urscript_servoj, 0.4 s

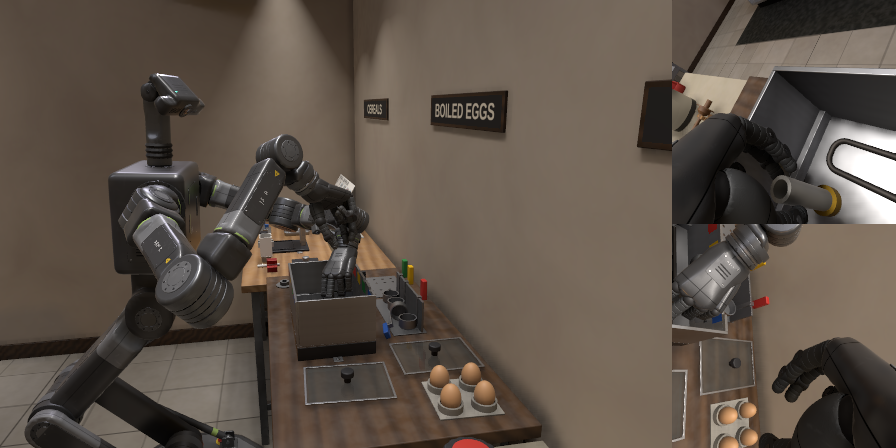R joints 58 65 -18 124 77 -93 -12, 431 -318 1092, 31 -29 -91, 68 74 -1, 37, tips 15 21 124, 24 73 126, 7 73 125, -10 40 66, -21 39 60. L joints 72 -1 -69 65 93 -79 -66, 443 -140 877, 6 -4 -100, 56 83 1, 30, tips 15 -24 125, 24 -69 125, 6 -69 125, -10 -40 66, -21 -39 59. Torso joints 269. Base. Camera 289 -1274 1368, 13 96 -24, 99 -14 -2
servoj([1.0209, 1.1293, -0.3216, 2.1598, 1.3355, -1.6181, -0.2037]) # right
rq_move(157) # right
set_thumb([0.015, 0.021, 0.124]) # right
set_index([0.024, 0.073, 0.126]) # right
set_middle([0.007, 0.073, 0.125]) # right
set_ring([-0.010, 0.040, 0.066]) # right
set_little([-0.021, 0.039, 0.060]) # right
servoj([1.2634, -0.0177, -1.2061, 1.1399, 1.6252, -1.3837, -1.1548]) # left
rq_move(175) # left
set_thumb([0.015, -0.024, 0.125]) # left
set_index([0.024, -0.069, 0.125]) # left
set_middle([0.006, -0.069, 0.125]) # left
set_ring([-0.010, -0.040, 0.066]) # left
set_little([-0.021, -0.039, 0.059]) # left
set_torso([0.269])
set_base([0.000, 0.000, 0.0000])

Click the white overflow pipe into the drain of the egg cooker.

servoj([1.0194, 1.1300, -0.3211, 2.1603, 1.3355, -1.6173, -0.2035]) # right
rq_move(158) # right
set_index([0.024, 0.072, 0.126]) # right
set_ring([-0.010, 0.040, 0.067]) # right
set_little([-0.021, 0.039, 0.059]) # right
servoj([1.2591, -0.0161, -1.2071, 1.1417, 1.6225, -1.3803, -1.1572]) # left
rq_move(199) # left
set_thumb([0.015, -0.030, 0.125]) # left
set_index([0.024, -0.064, 0.125]) # left
set_middle([0.006, -0.064, 0.125]) # left
set_base([0.000, 0.000, -0.0001])
